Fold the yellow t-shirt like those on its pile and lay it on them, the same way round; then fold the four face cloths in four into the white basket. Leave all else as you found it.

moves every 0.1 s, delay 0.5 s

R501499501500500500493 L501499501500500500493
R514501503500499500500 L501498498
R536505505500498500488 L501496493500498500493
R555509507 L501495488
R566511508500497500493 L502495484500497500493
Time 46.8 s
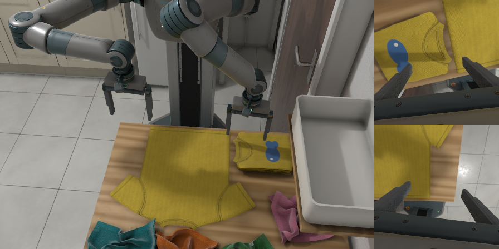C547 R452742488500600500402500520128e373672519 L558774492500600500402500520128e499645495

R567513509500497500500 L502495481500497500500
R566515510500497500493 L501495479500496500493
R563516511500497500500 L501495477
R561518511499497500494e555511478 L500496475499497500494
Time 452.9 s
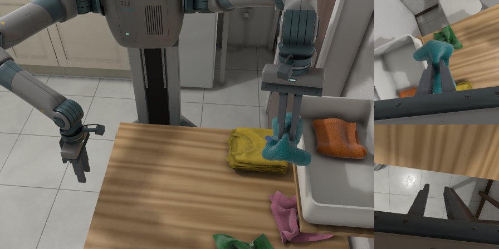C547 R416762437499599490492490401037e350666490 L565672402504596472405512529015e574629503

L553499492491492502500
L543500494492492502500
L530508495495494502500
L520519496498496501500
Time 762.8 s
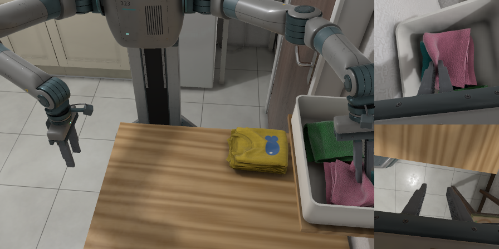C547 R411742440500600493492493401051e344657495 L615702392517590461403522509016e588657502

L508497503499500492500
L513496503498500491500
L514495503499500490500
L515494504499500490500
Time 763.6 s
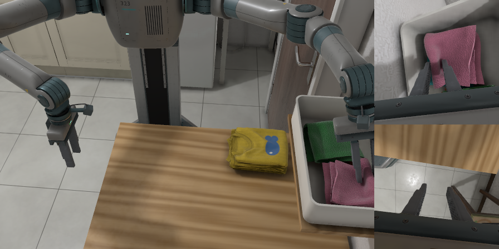C547 R411742440500600493492493401051e344657495 L618702392525588460405531508028e590657503

L500481504499500499500
L498476504499500501500
L495471503499501503503
L491468503499501508500
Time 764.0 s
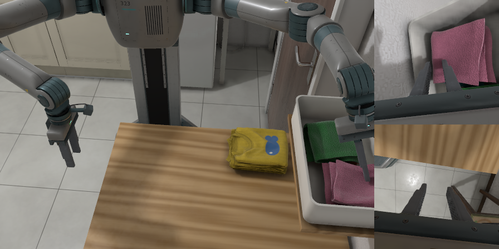C547 R411742440500600493492493401051e344657495 L623700393534585459409541508028e592657505

L484467504500501513503
L476466506500501517500
L469467507500501517500
L474475506500500512500
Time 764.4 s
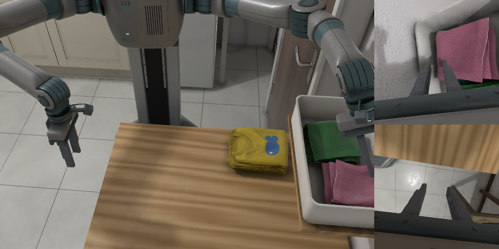C547 R411742440500600493492493401051e344657495 L624696393537583458410544508028e592654506

L484486505500500507500
L493494503
hold
hold
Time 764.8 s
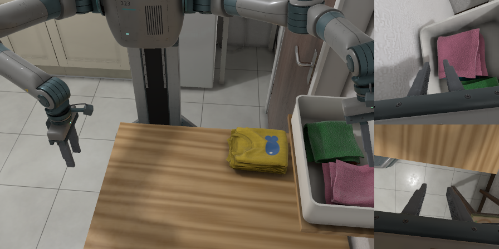C547 R411742440500600493492493401051e344657495 L621686394526587458406533508034e589650504

hold
L487494510505499502509
L475491519511498504517
L464487526515498506500
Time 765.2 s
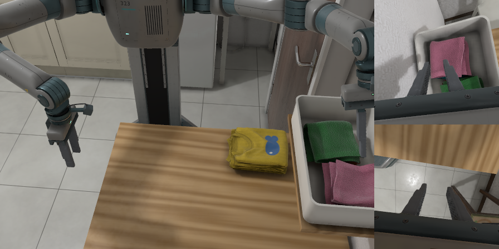C547 R411742440500600493492493401051e344657495 L615680395517589457403522509034e586647503

L460487529517498507510
L459487529517498507500
L461488529517498507500e430485469
L470491523512498505500e440488473
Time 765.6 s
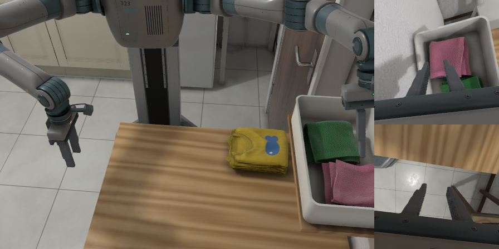C547 R411742440500600493492493401051e344657495 L614680395516590458403521509043e586646503

hold
L491497510
hold
hold
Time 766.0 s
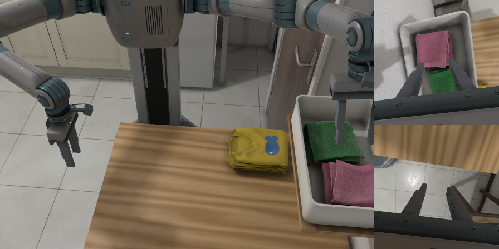C547 R411742440500600493492493401051e344657495 L603676403510596474401512510061e575641497

L499501505500500500500
hold
L496501504
L491500506501501500500e518503507
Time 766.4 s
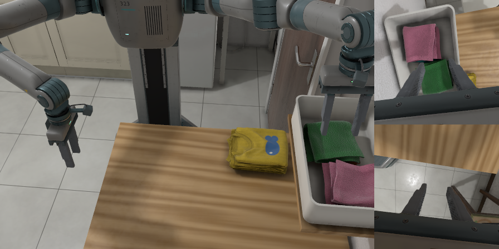C547 R410742440500600493492493401051e344657495 L595673407505599485401507509061e561638491

L484500509501502500500e533503513
L479499512501503500500
L476499514501503501500
L474499514501503501503
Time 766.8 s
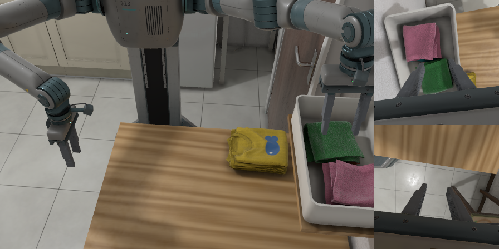C547 R411742440500600493492493401051e344657495 L596673408505599485401507509061e561638491

L465499517502504501500
L454499521503506502500
L445499524504507502500e510501506
L443499526505508502500e504499503
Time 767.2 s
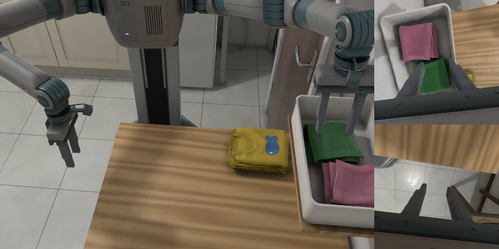C547 R411742440500600493492493401051e344657495 L592673408505599486401507511061e570638496

L444500526505508502500e501499501
L445502526504509501503e500498501
L447507524503509501500e500499501
L447512524503509501500
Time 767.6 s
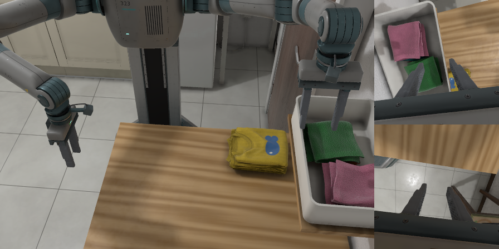C547 R411742440500600493492493401051e344657495 L582674413504599488401506515064e578639500

L449517524503508501500
L450521524503508501500
L451526523503508501500
L452530522503509501503
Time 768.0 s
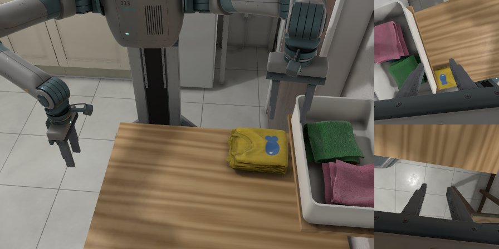C547 R411742440500600493492493401051e344657495 L564674420502600492403504524067e581639503

L454534522503509501500e496513491
L456538522503509501500e496513491
L457540522503508501500
L459542522502508501500
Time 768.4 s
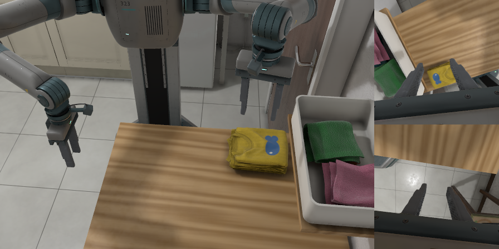C547 R411742440500600493492493401051e344657495 L547679427502600495406503533067e582640503

L469533517502506501500
L482519510501504501500
hold
hold
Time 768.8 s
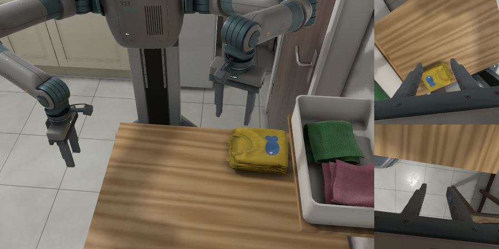C547 R411742440500600493492493401051e344657495 L532689434501600497409502542070e582644501

hold
hold
hold
hold
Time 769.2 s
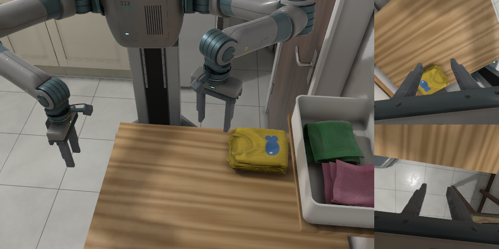C547 R411742440500600493492493401051e344657495 L521701439500600500413500549070e581648498

L501499500
hold
hold
hold
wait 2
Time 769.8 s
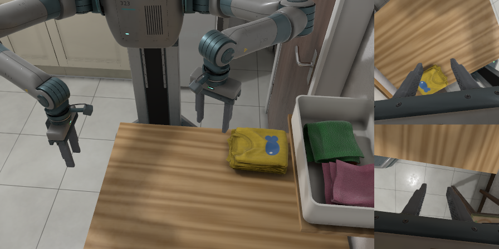C547 R411742440500600493492493401051e344657495 L521701439500600500413500549070e581648498

hold
hold
hold
hold
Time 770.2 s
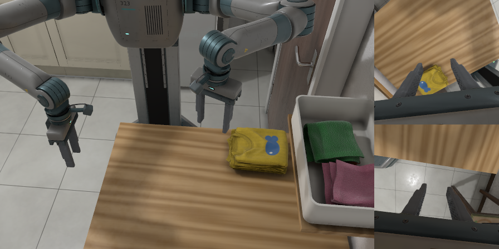C547 R411742440500600493492493401051e344657495 L521701439500600500413500549070e581649498

hold
hold
hold
hold
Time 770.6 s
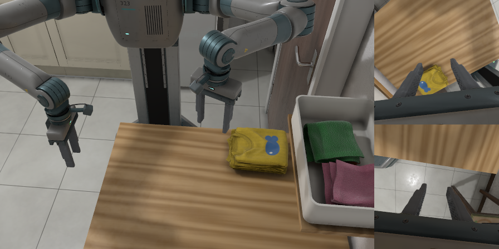C547 R411742440500600493492493401051e344657495 L521701439500600500413500549070e581649498

done
